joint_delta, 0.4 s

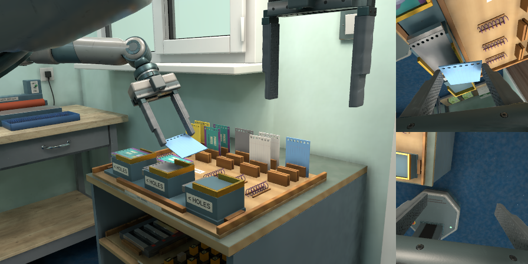R joints 121 46 -107 114 -69 87 -115, 529 -233 290, 0 0 -100, 0 -100 0, 128. L joints 88 53 -93 104 111 -59 119, 600 176 148, 2 -57 -82, 97 -19 16, 74. Torso joints 705. Base. Camera 42 -500 360, 67 71 -23, 72 -69 -3

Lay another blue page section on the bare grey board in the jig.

R499499499499500500499500 L405591519505605548468498 B500500500
